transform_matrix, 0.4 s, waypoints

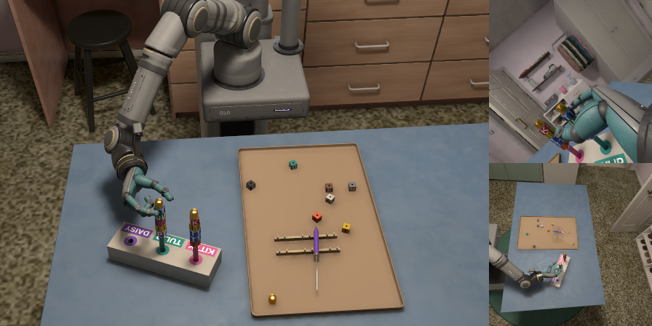R 624 -189 1001, 59 81 0, 81 -59 0, 19, tips 13 17 104, 13 62 105, 6 37 62. Base. Camera 1356 -87 1852, -70 6 -71, 8 100 0
matrix: 0.002 0.810 0.586 0.624 -0.001 -0.586 0.810 -0.189 1.000 -0.002 -0.001 1.001; gripper: 0.019; thumb: 0.013 0.017 0.104; index: 0.013 0.062 0.105; middle: 0.006 0.037 0.062
base: 0.000 0.000 0.000

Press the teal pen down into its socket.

matrix: 0.023 0.810 0.586 0.624 0.029 -0.587 0.809 -0.188 0.999 -0.001 -0.037 1.007; gripper: 0.016; index: 0.013 0.055 0.104
